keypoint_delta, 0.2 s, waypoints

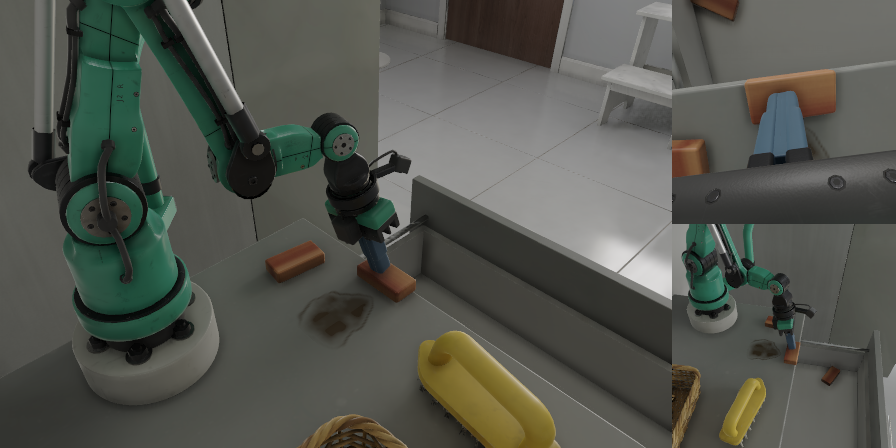R 37 441 517, 27 96 4, 70 -16 -69, 0. Camera 473, -2 60 80, 100 3 0

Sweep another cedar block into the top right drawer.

R529502525512496512511496512
